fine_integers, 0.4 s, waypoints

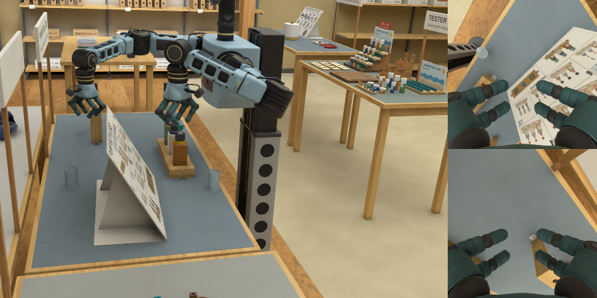R 558 -59 140, 0 0 -100, 71 -70 0, 37, tips 19 -27 111, 19 27 111, -19 26 111, -19 -26 111. L 294 401 252, 0 1 -100, 75 66 1, 36, tips 19 26 110, 19 -26 110, -19 -26 110, -19 26 110. Base. Camera 537 1827 728, -25 -90 -35, -97 25 5
55794,-5926,13990,-28990,-12087,76,3708,1862,-2660,11090,1857,2669,11098,-1857,2641,11111,-1857,-2650,11098,29422,40121,25216,-12951,-28546,-141,3556,1871,2579,11009,1857,-2596,11025,-1857,-2582,11036,-1857,2564,10991,0,0,0

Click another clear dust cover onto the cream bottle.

55813,-5832,14018,-28997,-12087,76,3694,1862,-2677,11096,1857,2687,11082,-1857,2668,11121,-1857,-2676,11108,29388,40260,25118,-12954,-28548,-134,3558,1870,2583,11002,1857,-2641,11010,-1857,-2642,11022,-1857,2604,10990,1740,9227,15
